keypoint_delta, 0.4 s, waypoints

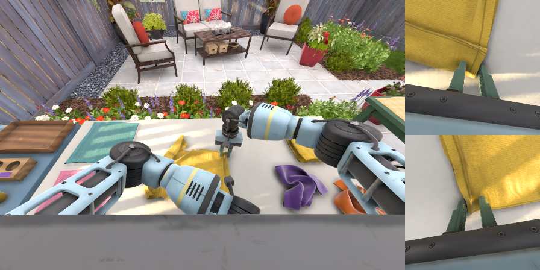R 106 568 337, -7 97 -23, -99 -4 10, 24. L 91 566 109, 0 96 28, 99 3 -11, 24. Base. Head 0 52. Camera 1363, 0 78 62, 100 0 0

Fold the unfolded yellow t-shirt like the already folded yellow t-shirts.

R494502499494500502506500501 L494501501494500501506501500 B500500500 E501500
